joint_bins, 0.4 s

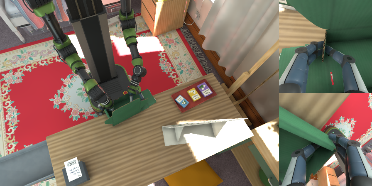R joints -13 4 88 17 -70 143, 494 -111 901, -14 -15 -98, -66 -72 21, 14, tips 0 -15 145, 12 16 147, -12 16 146. L joints -7 -8 85 60 -43 39, 559 105 893, 78 -3 -62, -7 -100 -4, 0, tips 0 5 143, 12 -9 146, -12 -9 147. Torso joints 775. Base. Camera 1025 -110 2198, -38 18 -91, 40 92 1

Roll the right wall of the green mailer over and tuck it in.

118 157 90 100 101 158 55 128 126 128 128 130 128 128 130 128 128 128 129 128 128 128 0 128 128 128 128 128 128 128 128 128 128 128 128 128
